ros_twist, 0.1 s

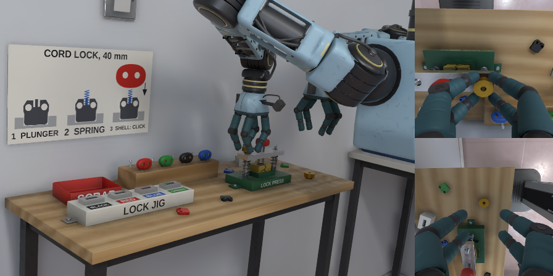R 332 -77 142, 0 0 -100, -100 1 0, 46, tips 19 -31 131, 19 31 131, -19 31 131, -19 -31 131. L 376 144 103, 0 0 -100, -1 100 0, 12, tips 18 14 131, 19 -14 131, -19 -14 131, -19 15 131. Base. Camera -417 1114 360, 68 -71 -19, -71 -70 9

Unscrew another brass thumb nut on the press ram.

right_twist: {linear: {x: 0.000, y: 0.000, z: 0.000}, angular: {x: 0.00, y: 0.00, z: 0.00}}
right_gripper: {position: 0.046}
right_thumb: {thumb_x: 0.000, thumb_y: 0.000, thumb_z: 0.000}
right_index: {index_x: 0.000, index_y: 0.000, index_z: 0.000}
right_middle: {middle_x: 0.000, middle_y: 0.000, middle_z: 0.000}
right_ring: {ring_x: 0.000, ring_y: 0.000, ring_z: 0.000}
left_twist: {linear: {x: 0.001, y: -0.002, z: 0.015}, angular: {x: -0.01, y: 0.01, z: -2.18}}
left_gripper: {position: 0.012}
left_thumb: {thumb_x: 0.000, thumb_y: 0.000, thumb_z: 0.000}
left_index: {index_x: 0.000, index_y: 0.000, index_z: 0.000}
left_middle: {middle_x: 0.000, middle_y: 0.000, middle_z: 0.000}
left_ring: {ring_x: 0.000, ring_y: 0.000, ring_z: 0.000}
cmd_vel: {linear: {x: 0.000, y: 0.000}, angular: {z: 0.00}}
